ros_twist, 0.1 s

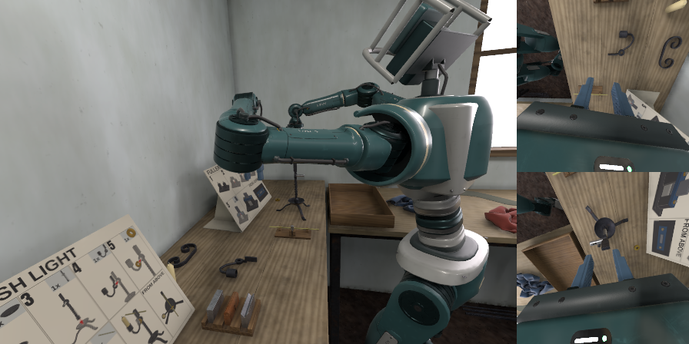R 549 -67 269, 0 -1 -100, 86 51 0, 36. L 367 328 303, -3 -3 -100, 92 39 -4, 34. Base. Camera -197 761 498, 76 -60 -25, -64 -77 -7

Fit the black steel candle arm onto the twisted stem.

right_twist: {linear: {x: -0.110, y: -0.154, z: 0.056}, angular: {x: 0.00, y: 0.03, z: 0.60}}
right_gripper: {position: 0.036}
left_twist: {linear: {x: 0.011, y: 0.008, z: -0.096}, angular: {x: -0.18, y: 0.11, z: -0.67}}
left_gripper: {position: 0.033}
cmd_vel: {linear: {x: 0.000, y: 0.000}, angular: {z: 0.00}}
